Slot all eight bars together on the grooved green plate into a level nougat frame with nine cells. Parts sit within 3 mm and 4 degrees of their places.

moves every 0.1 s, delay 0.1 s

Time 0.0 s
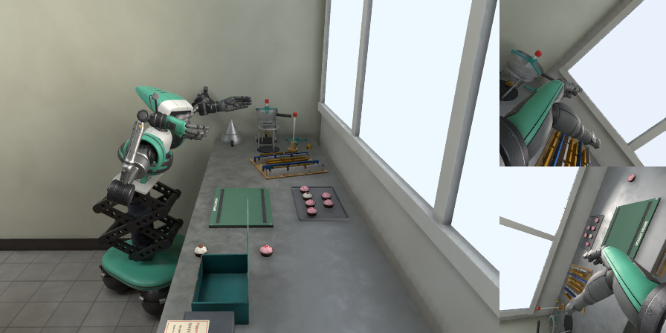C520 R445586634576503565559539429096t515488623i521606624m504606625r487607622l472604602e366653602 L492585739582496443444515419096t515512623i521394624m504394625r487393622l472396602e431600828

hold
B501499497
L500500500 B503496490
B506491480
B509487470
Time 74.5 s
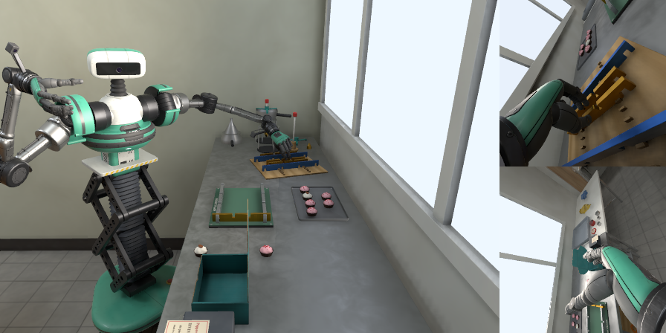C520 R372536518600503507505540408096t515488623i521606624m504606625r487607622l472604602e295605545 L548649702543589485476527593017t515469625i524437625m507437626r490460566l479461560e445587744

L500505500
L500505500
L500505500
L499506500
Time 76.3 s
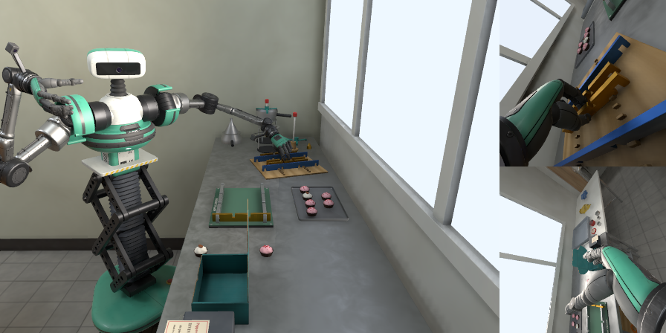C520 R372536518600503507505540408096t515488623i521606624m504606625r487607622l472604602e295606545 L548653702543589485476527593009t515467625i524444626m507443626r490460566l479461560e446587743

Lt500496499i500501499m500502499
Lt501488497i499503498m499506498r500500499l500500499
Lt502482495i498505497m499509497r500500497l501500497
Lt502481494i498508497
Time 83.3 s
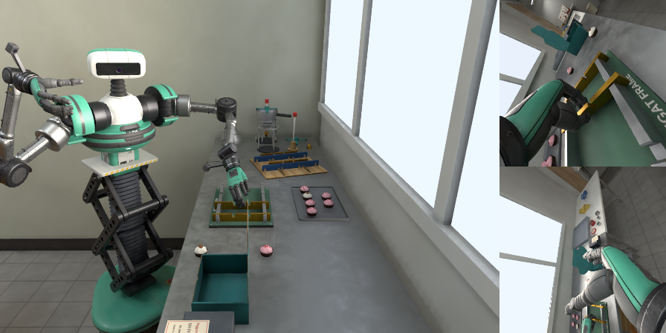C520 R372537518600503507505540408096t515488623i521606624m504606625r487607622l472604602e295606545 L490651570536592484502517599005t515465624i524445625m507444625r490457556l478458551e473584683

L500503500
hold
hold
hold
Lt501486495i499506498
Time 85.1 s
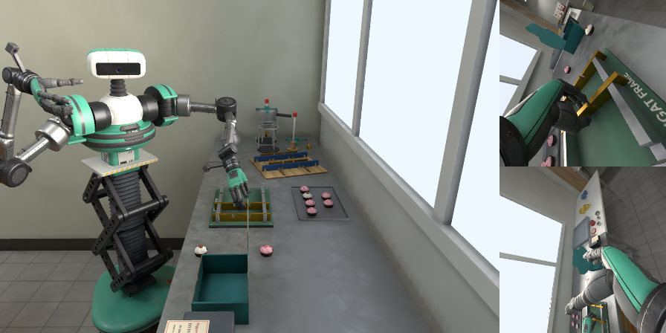C520 R372537518600503507505540408096t515488623i521606624m504606625r487607622l472604602e295606545 L490652570536592486502514599017t515470624i524438625m506438625r490460562l478460557e473583681

Lr500500502
L500495501r500500502
L500488501r500500502l501500501e501490500
L500478500r500500502
L500471501
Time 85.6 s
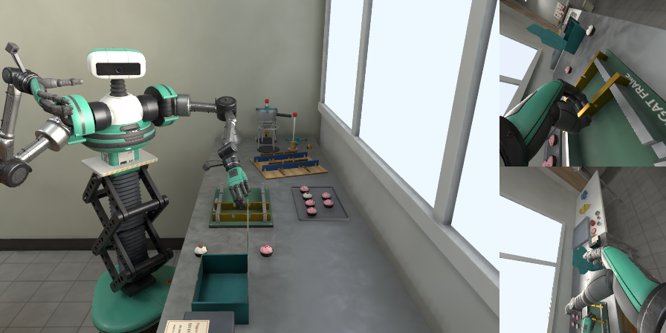C520 R372537518600503507505540408096t515488623i521606624m504606625r487607622l472604602e295606545 L490650570536592486502514599017t515470624i524437625m506437625r490460565l478461558e473582682

L505469512500499500500
L512472527500498500500
L518481539499498501500
L521492546499497501500
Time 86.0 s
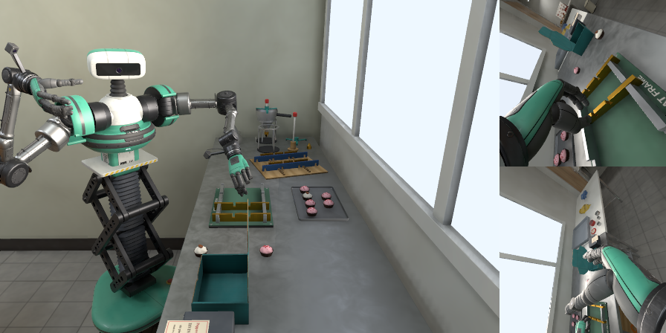C520 R372537518600503507505540408096t515488623i521606624m504606625r487607622l472604602e295605545 L493638575537592486501515599017t515470624i524437625m506437625r490460566l479460559e474576689

L522500549499497500500e491499545
L522500549498497500500
L522499549498497501500
L521502550499497501500
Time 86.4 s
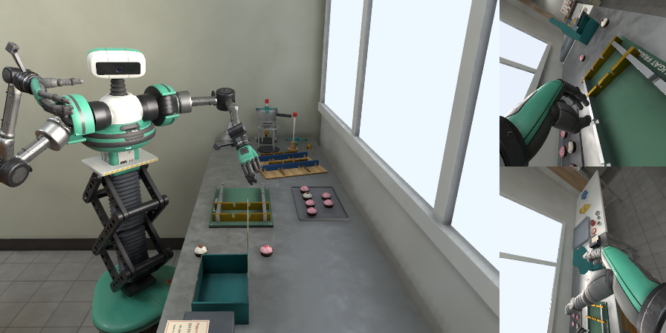C520 R372536518600503507505539408096t515488623i521606624m504606625r487607622l472604602e295606545 L504636598537592485496518598017t515470624i524437625m506437625r490460566l479460559e469576712

L523500549499497500500
L522500549499497500500
L522500549499497500500
L522500549499497501500
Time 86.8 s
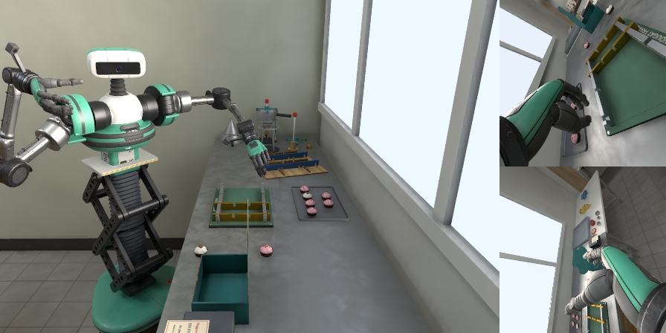C520 R373537518600503507505540408096t515488623i521606624m504606625r487607622l472604602e295606545 L514636619538591485492520598017t515470624i524437625m506437625r490460566l479460559e461578727

L523500549499497501500
L523499549499497500500
L522500549499497500500
L522500549498497500500e483506516
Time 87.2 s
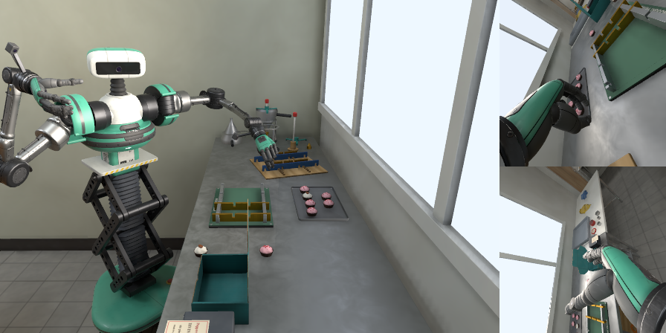C520 R372537518600503507505540408096t515488623i521606624m504606625r487607622l472604602e295606545 L524636640538591485487522597017t515470624i524437625m506437625r490460566l479460559e454580737

L522500549498497500500e485507513
L522500549499497500500e486506511
L522499549499497500500e490505508
L522500549499497500500
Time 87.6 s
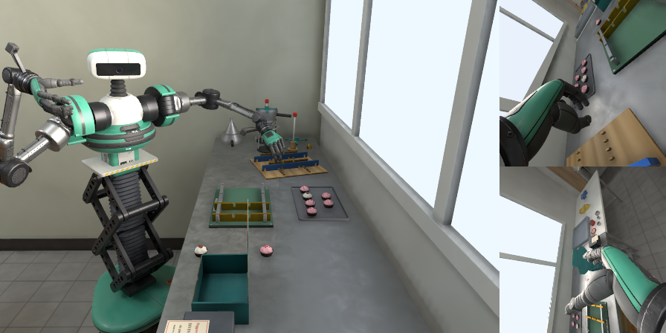C520 R372536518600503507505540408096t515488623i521606624m504606625r487607622l472604602e295605545 L533636658538591484483524596017t515470624i524437625m506437625r490460566l479460559e449582741

L523500549499497500500
L523500549499497500500
L521502546499497500500
L519505542499498500500
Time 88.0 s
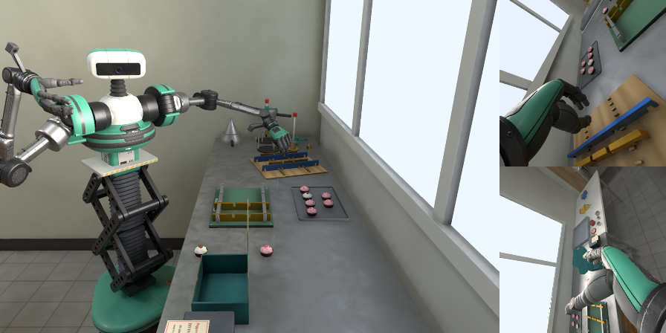C520 R372537518600503507505540408096t515488623i521606624m504606625r487607622l472604602e295606545 L543636679539591484479526594017t515470624i524437625m506437625r490460566l479460559e447583743

L514512531499498500500
L509519520
L505519510
L502514504
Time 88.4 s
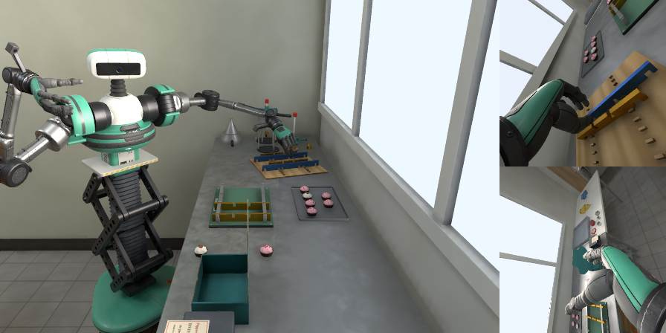C520 R372536518600503507505540408096t515488623i521606624m504606625r487607622l472604602e295606545 L550642693539590483477527593017t515470624i524437625m506437625r490460566l479460559e450583741

L500508500
hold
hold
hold
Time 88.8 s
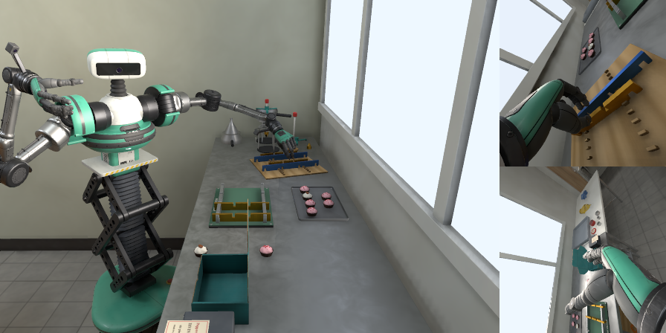C520 R372537518600503507505540408096t515488623i521606624m504606625r487607622l472604602e295605545 L550645693539590484477527593017t515470624i524437625m506437625r490460566l479460559e450583740

L499501500
L499503500
L498504501
L499505501500499500500
L499505501
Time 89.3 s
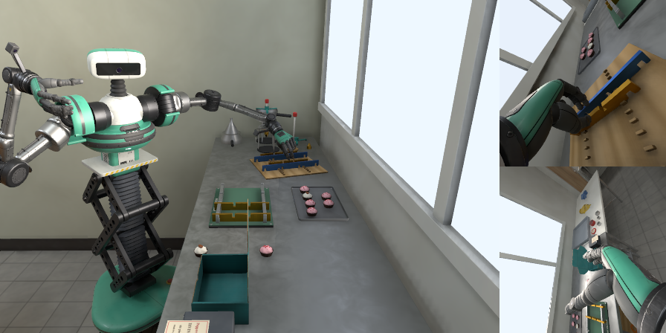C520 R372537518600503507505540408096t515488623i521606624m504606625r487607622l472604602e295606545 L550646693539591484476527593017t515470624i524437625m506437625r490460566l479460559e450583740

L499505500
L500505500
L500505500
L500505500
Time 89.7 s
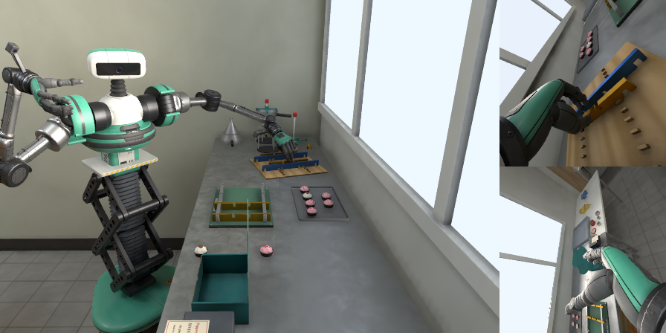C520 R372537518600503507505540408096t515488623i521606624m504606625r487607622l472604602e295606545 L550648694539591484476527593017t515470624i524437625m506437625r490460566l479460559e451583740

L500505500
L500506500
L500506499
L500504499
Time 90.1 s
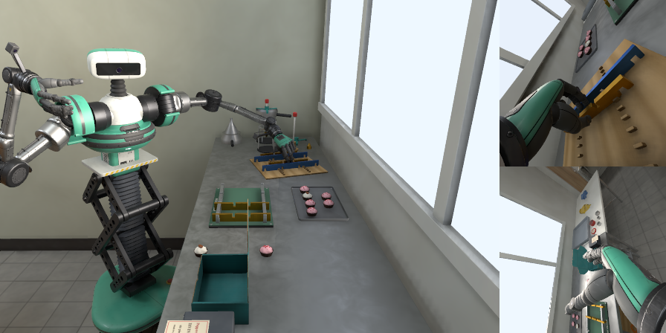C520 R372537518600503507505540408096t515488623i521606624m504606625r487607622l472604602e295606545 L550651694539591484476527593017t515470624i524437625m506437625r490460566l479460559e452583739

hold
L500501501
hold
hold
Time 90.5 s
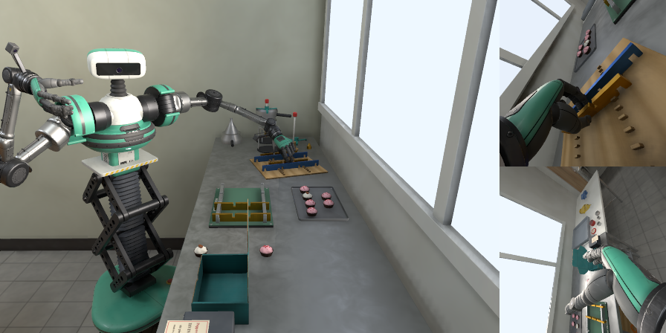C520 R372537518600503507505540408096t515488623i521606624m504606625r487607622l472604602e295606545 L550652693539591484476527593017t515470624i524437625m506437625r490460566l479460559e452583739

Lt500495500i500504500m500504500
Li500505500
Lt500495500i500505500m500504500
Lt500495500i500505500m500504500
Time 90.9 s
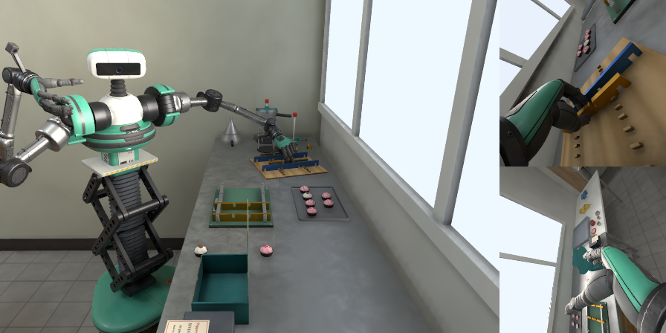C520 R372537518600503507505540408096t515488623i521606624m504606625r487607622l472604602e295606545 L550652693539591484476527593010t515466624i524441625m506440625r490460566l479460559e452583739

Lt501500500i500505500m501500500
Lt501498499i500501499m500501499
Lt501491497i499503498m500504498r500500499
Lt502483494i498506497m499507497r500500497l500500497
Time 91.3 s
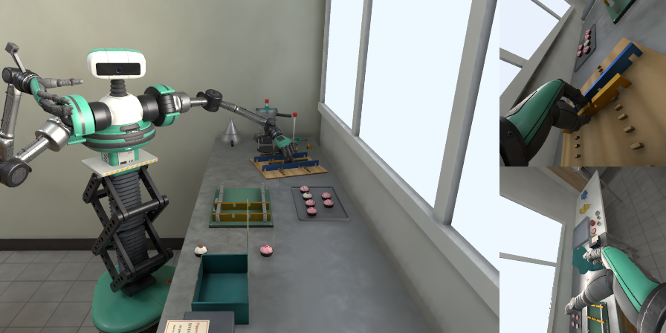C520 R372537518600503507505540408096t515488623i521606624m504606625r487607622l472604602e295606545 L550652693539591484476527593008t515465624i524443625m506441625r490460566l479460559e452583739

Lt502482493i498508497m500507497
Lt502483494r500500497
Lm500507497r500500497l501499498
Ll501499498
Lr500500497l500499498
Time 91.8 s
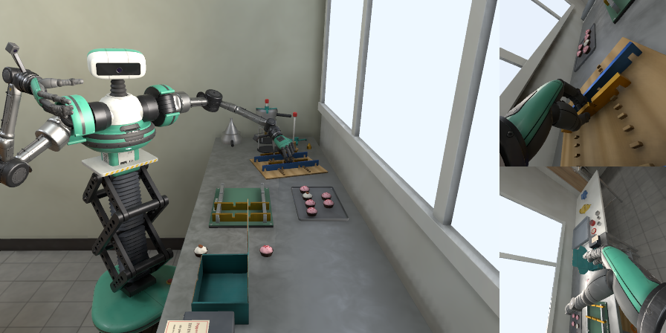C520 R372536518600503507505540408096t515488623i521606624m504606625r487607622l472604602e295606545 L550652694539591484476527593005t515463624i524444625m507442625r490460560l479459554e452583739

hold
Lr500500497l500500498
L499498499
Lm499507497r500499498l500499498
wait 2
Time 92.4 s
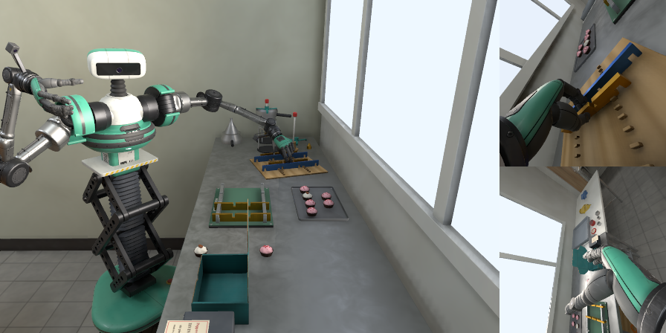C520 R373536518600503507505540408096t515488623i521606624m504606625r487607622l472604602e295605545 L550652694539591484476527593006t515463624i524444625m507442625r491459557l478459552e452583739

L500495499r499499499l500500499
L500489499
L500482499
L499475499t501484494r500498499
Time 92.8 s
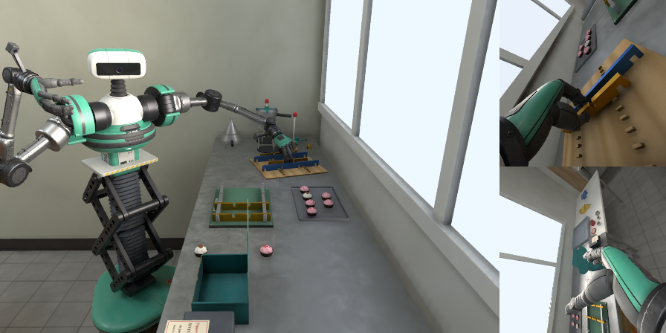C520 R373537518600503507505540408096t515488623i521606624m504606625r487607622l472604602e295606545 L550650693539591484476527593005t515463624i524444625m506442625r490458557l478458551e451583739

L498468497
L495464492499501500500
L487473478499502500500e488504508
L479485463499503500500
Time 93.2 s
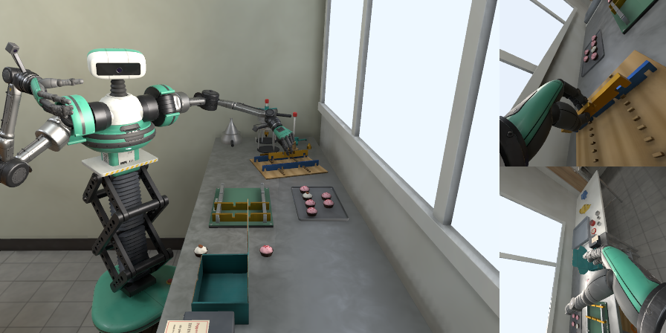C520 R372536518600503507505540408096t515488623i521606624m504606625r487607622l472604602e295605545 L548636691539590483477528593005t515463624i524444625m506442625r490457556l478458551e446584744

L475494454499504500500
L473498453499504500500
L473499453498504500500
L473499453498504500500
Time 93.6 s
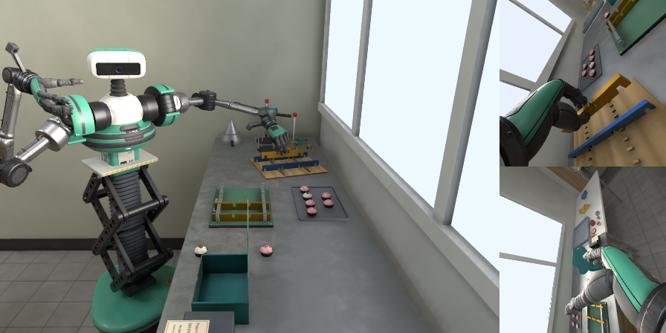C520 R373537518600503507505540408096t515488623i521606624m504606625r487607622l472604602e295606545 L537634672539590480481529594005t515463624i524444625m506442625r490457556l478458551e444583745

L474499453498504500500
L474499453498504500500
L473499454499504500500
L473498454499504500500
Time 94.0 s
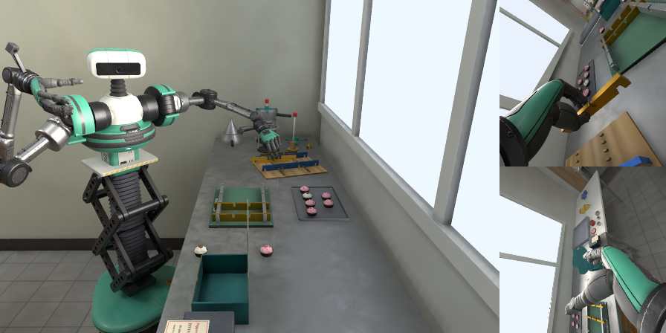C520 R372537518600503507505540408096t515488623i521606624m504606625r487607622l472604602e295606545 L527634654537590476486531594005t515463624i524444625m506442625r490457556l478458551e446582744

L474499454499504500500
L474499453498504500500
L474499453498504500500
L473499454499504500500
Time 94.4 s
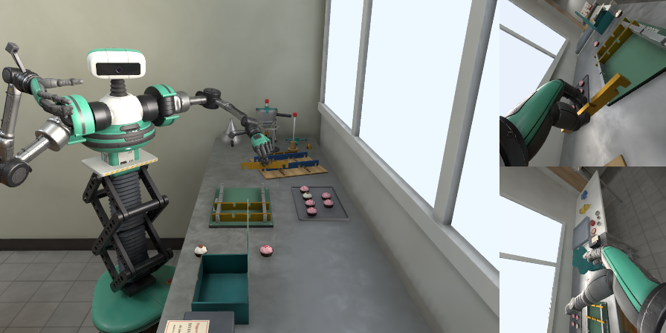C520 R372537518600503507505540408096t515488623i521606624m504606625r487607622l472604602e295605545 L515634635536589473492532594005t515463624i524444625m506442625r490457556l478458551e452580739

L474498454499503500500
L474499454498503500500
L474499453498504500500e521496473
L474499454499504500500e520495471
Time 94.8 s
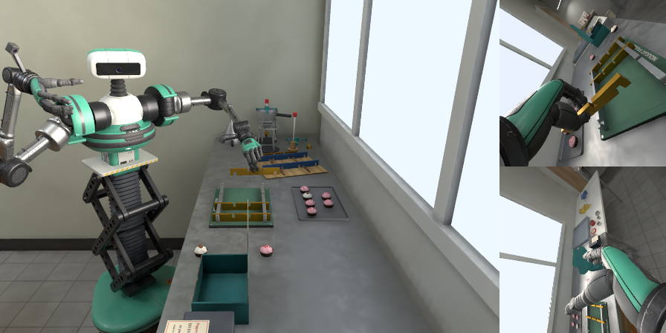C520 R372537518600503506505540408096t515488623i521606624m504606625r487607622l472604602e295605545 L502634612534589469497534594005t515463624i524444625m506442625r490457556l478458551e462580727

L477499459499503500500
L480503466499502500500
L486508476499502500500
L491513485
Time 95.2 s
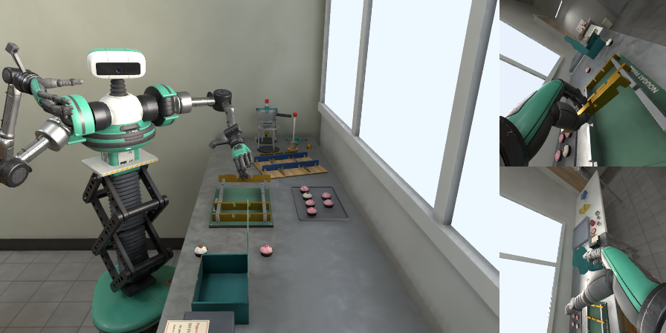C520 R372537518600503507505540408096t515488623i521606624m504606625r487607622l472604602e295606545 L493634597533588467501535594005t515463624i524444625m506442625r490457556l478458551e467579718

L496514493
L498510497499500500500
L500504500
hold
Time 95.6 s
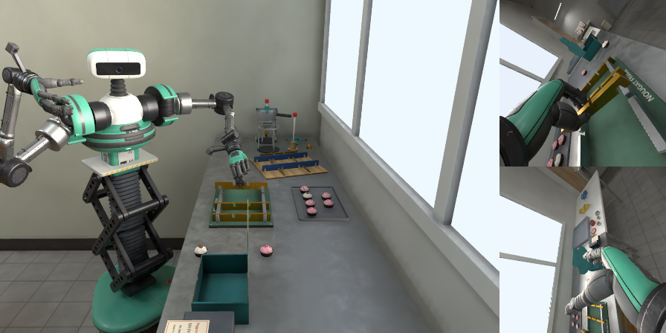C520 R373537518600503507505540408096t515488623i521606624m504606625r487607622l472604602e295606545 L490640593532588466502536593005t515463624i524444625m506442625r490457556l478458551e468582713

L500499501
hold
hold
hold
L500500501
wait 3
L500500500
L500503501498500500500
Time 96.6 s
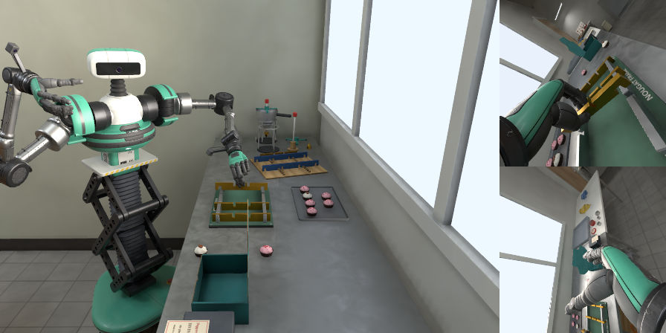C520 R372537518600503507505540408096t515488623i521606624m504606625r487607622l472604602e295606545 L490640593532588465502536593005t515463624i524444625m506442625r490457556l478458551e468582713

L500505501497500500500
L501505501497500500500
L501504500497500499500
L500505500498499500500
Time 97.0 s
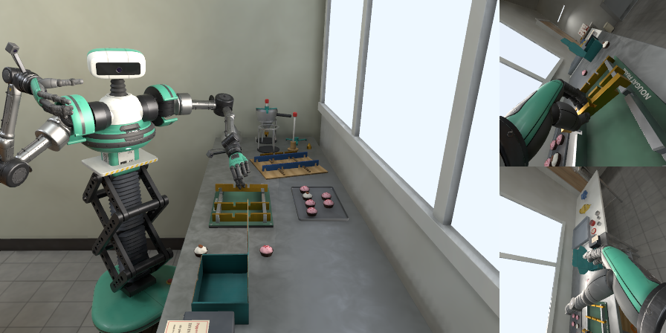C520 R373537518600503507505540408096t515488623i521606624m504606625r487607622l472604602e295606545 L490642593532587462502539592005t515463624i524444625m506442625r490457556l478458551e468584714

L500504500
L500504500
L500505500
L500505500
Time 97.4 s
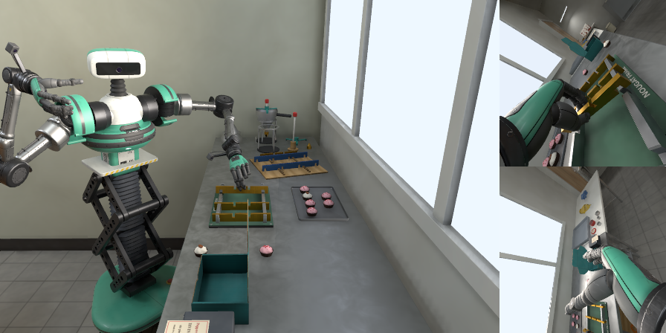C520 R372537518600503507505540408096t515488623i521606624m504606625r487607622l472604602e295606545 L491644593532586461501541591005t515463624i524444625m506442625r490457556l478458551e468586714

L500505500
L500504500
L500505500
L500505500
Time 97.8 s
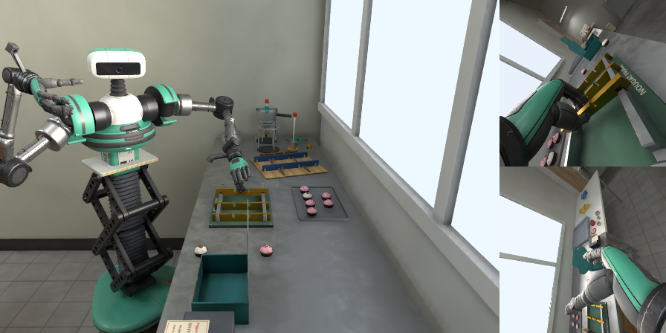C520 R372537518600503507505540408096t515488623i521606624m504606625r487607622l472604602e295606545 L491647593532586461501541591005t515463624i524444625m506442625r490457556l478458551e468588714

L500504501t500485495
L499503502
L499502502502500500500
L500501501505500500500
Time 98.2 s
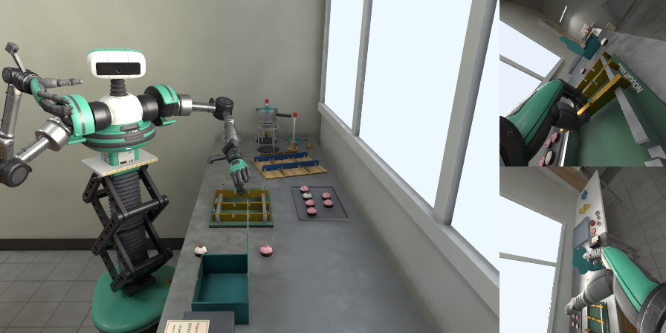C520 R372537518600503507505540408096t515488623i521606624m504606625r487607622l472604602e295606545 L491648593532586461501541591005t514464624i524444625m506442624r490457556l478458551e468589714

L500501500508499500500
L500502499511499500500
L500503498512500500500e507486485
L500503498511500500500
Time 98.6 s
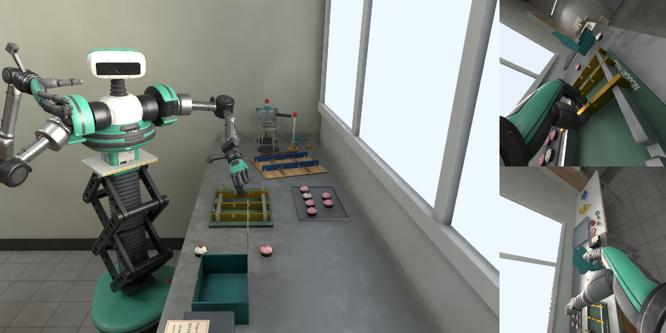C520 R372537518600503506505540408096t515488623i521606624m504606625r487607622l472604602e295606545 L491650593533591473501528596005t514463624i524444625m506442625r490457556l478458551e470584709

L500503499508500499500
L500503500
L500502500
hold
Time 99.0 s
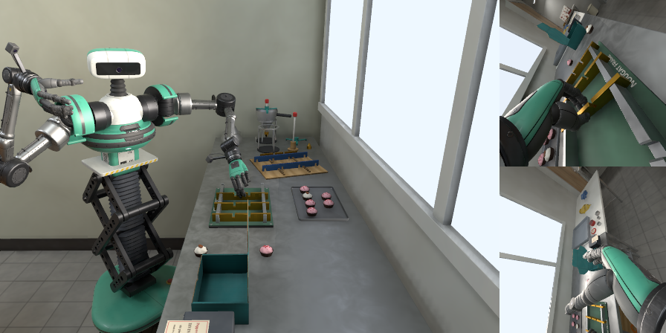C520 R372537518600503507505540408096t515488623i521606624m504606625r487607622l472604602e295606545 L491651593534592482501519598005t514463624i524444625m506442625r490457556l478458551e471583706

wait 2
L500501500t500492498i499504499m500504499
Lt500499500i500500501m500501500
Lt500501500i500499500m500499500
Lt500501500i500498500m500498500
Lt500502499i500498499m500498499
Lt500503500i500497500m500497500
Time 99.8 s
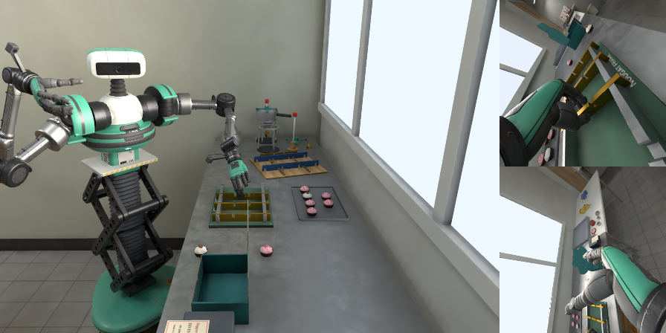C520 R372537518600503507505540408096t515488623i521606624m504606625r487607622l472604602e295606545 L491652593534592481501519598009t514465625i524442625m506441625r490457556l478458551e471583706

Lt500503500i500497500
Li500497500r500502502l500501502
Lt501501500r500501504l500501503
Lt501501500m500499500r500502507l501503504
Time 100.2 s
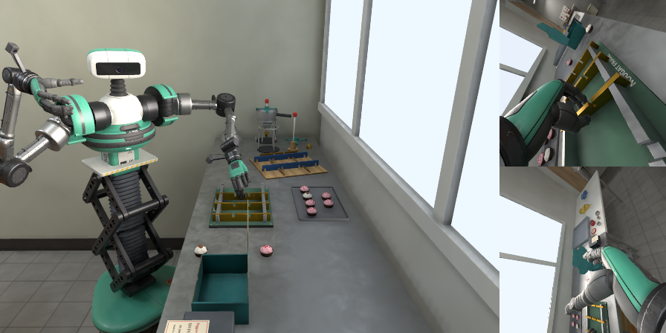C520 R372537518600503507505540408096t515488623i521606624m504606625r487607622l472604602e295606545 L491652593534592481501519598015t514468624i524439625m506438625r490458557l478459552e471583706

Li500499500l501501505
Lr500500504
L500496500r500500502l500500503
L500490500r500500502
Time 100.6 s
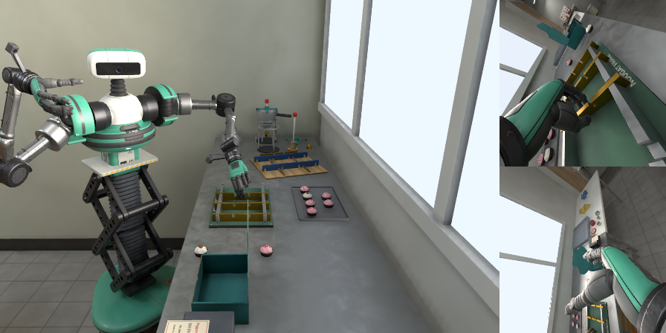C520 R372537518600503507505540408096t515488623i521606624m504606625r487607622l472604602e295606545 L491652593534592481501519598017t515469624i524438625m506437625r490459563l479461557e471583706

L500481500l500500502
L500472501r500500502e499486504
L502468505500497501500r500501501
L504469512499491502500
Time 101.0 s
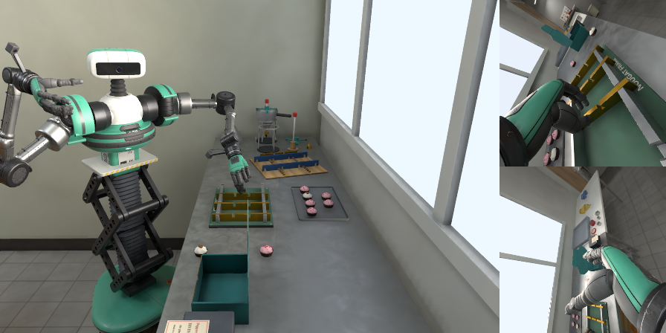C520 R373537518600503507505540408096t515488623i521606624m504606625r487607622l472604602e295606545 L491644593534592481501519598017t515469624i524437625m506437625r490459565l478461559e471579707

L507478519498486504500
L509489524497483504500
L510497526497482504500
L509499526497481504500
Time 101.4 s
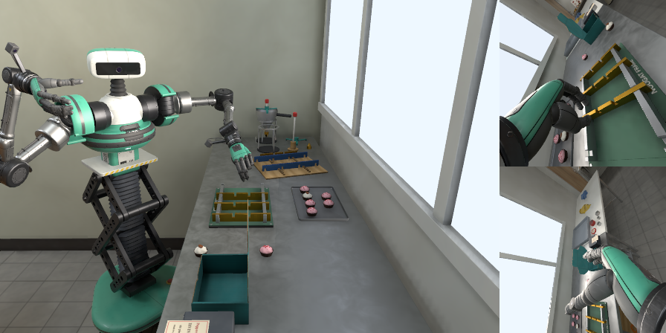C520 R372537518600503507505540408096t515488623i521606624m504606625r487607622l472604602e295606545 L494635601533593485483522596017t515469624i524437625m506437625r490460566l478461559e468578715

L509500526497481504500
L509500526497482504500
L510500526498482504500
L510500526498482504500
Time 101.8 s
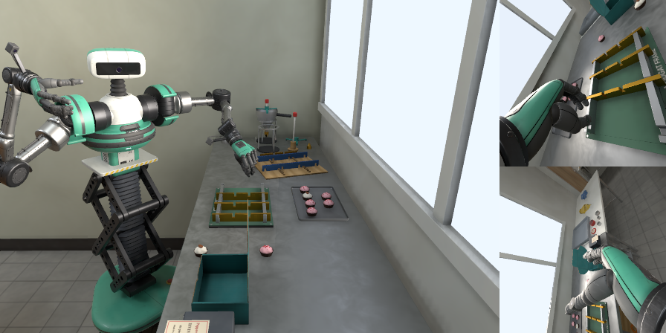C520 R372537518600503507505540408096t515488623i521606624m504606625r487607622l472604602e295606545 L498635613530595490453524585017t515469624i524437625m506437625r490460566l478461559e464579724

L509499525497482504500
L509500526497481504500
L510500526498481504500
L509500526498482504500
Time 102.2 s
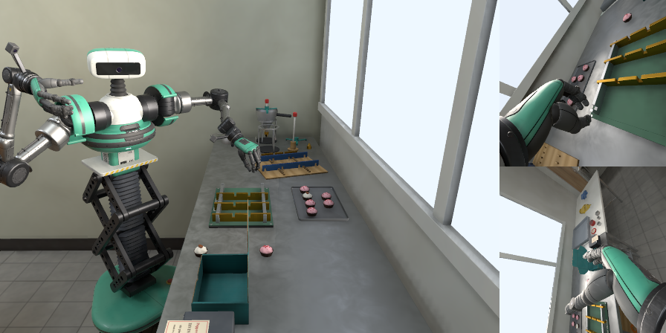C520 R372537518600503507505540408096t515488623i521606624m504606625r487607622l472604602e295606545 L502635623526596493433524570017t515469624i524437625m506437625r490460566l478461559e461580728

L510499526498482504500
L510499526498482504500
L510500526497481504500
L509500526497481504500
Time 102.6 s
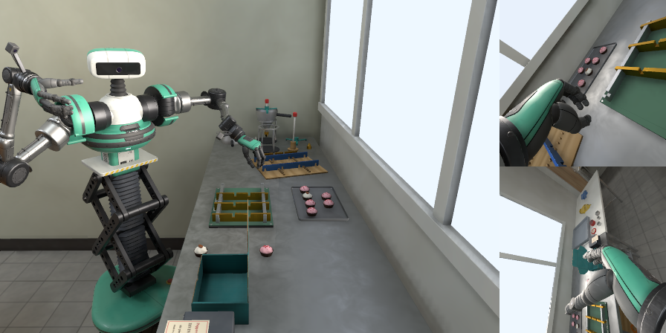C520 R372537518600503507505540408096t515488623i521606624m504606625r487607622l472604602e295606545 L506635634522598496415521549017t515469624i524437625m506437625r490460566l478461559e458580732

L509499526498482504500
L510499526498482504500
L510500526498482504500
L510500526497481504500
